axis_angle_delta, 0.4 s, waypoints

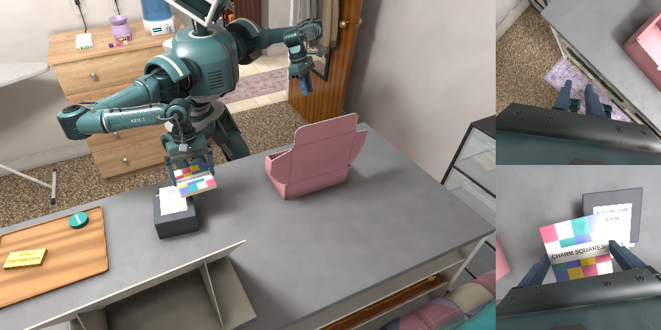R 313 -396 127, 18 -12 -98, -51 -86 1, 107. L 373 199 161, 37 0 -93, 0 -100 0, 26. Base. Camera 895 -859 805, -47 59 -66, 80 60 -3

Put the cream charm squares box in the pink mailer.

right position: 7.3 14.9 -0.1; rotation: 0.00 -0.11 -0.99 1.6; gripper: 9.8
left position: 0.0 0.0 0.0
base: 0.0 0.0 0.0
